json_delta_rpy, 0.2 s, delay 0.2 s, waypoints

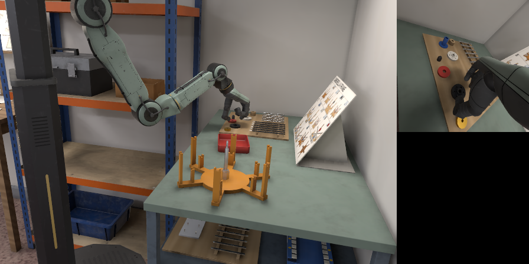R 699 9 40, 0 0 -100, 100 -3 0, 32, tips 21 21 132, 21 92 133, 7 52 90, -13 48 79. Base. Camera -175 -1171 470, 47 82 -32, 87 -49 3

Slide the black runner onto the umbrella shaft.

{"arm": {"position": {"x": -0.1, "y": 0.3, "z": -14.9}, "thumb": {"thumb_x": 0.0, "thumb_y": -0.2, "thumb_z": 0.0}, "index": {"index_x": -0.1, "index_y": 0.0, "index_z": -0.5}, "middle": {"middle_x": 0.0, "middle_y": 0.0, "middle_z": 0.1}, "ring": {"ring_x": 0.0, "ring_y": 0.0, "ring_z": 0.1}}, "base": {"forward": -0.1, "left": 0.0, "turn_left": 0.0}}
